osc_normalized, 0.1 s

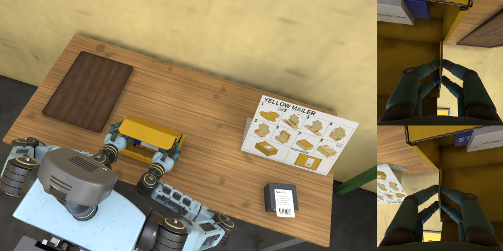R 442 -113 956, 93 -9 -34, 13 99 8, 0, tips 19 -7 131, 19 6 130, -19 7 130, -19 -6 131. L 443 106 958, 94 8 -34, -11 99 -8, 0, tips 19 8 130, 19 -5 130, -19 -7 130, -19 6 130. Base. Camera -51 -244 2085, 47 8 -88, 36 -93 10

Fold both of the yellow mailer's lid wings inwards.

[-0.015, 0.003, -0.033, 0.002, -0.066, 0.005, 1.00, 0.000, 0.000, 0.000, 0.000, 0.000, 0.000, 0.000, 0.000, 0.000, 0.000, 0.000, 0.000, -0.014, -0.003, -0.034, 0.004, -0.066, -0.004, 1.00, 0.000, 0.000, 0.000, 0.000, 0.000, 0.000, 0.000, -0.008, 0.006, 0.000, 0.003, 0.006, 0.000, 0.000, 0.000]
